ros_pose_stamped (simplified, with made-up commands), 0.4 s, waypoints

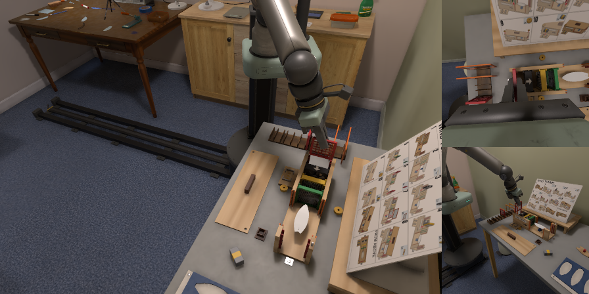R 651 89 139, 17 37 -91, 91 -41 0, 6. Base. Camera 1229 -146 671, -73 -6 -68, -2 100 -6
pose: {position: {x: 0.6511, y: 0.0888, z: 0.1394}, orientation: {x: -0.821, y: -0.531, z: -0.174, w: 0.113}}
gripper: {position: 0.0056}
base: {forward: 0.0000, left: 0.0000, turn_left: 0.000}

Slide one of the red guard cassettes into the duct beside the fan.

pose: {position: {x: 0.6502, y: 0.0880, z: 0.1202}, orientation: {x: -0.822, y: -0.531, z: -0.174, w: 0.113}}
gripper: {position: 0.0061}
base: {forward: -0.0001, left: -0.0002, turn_left: 0.000}
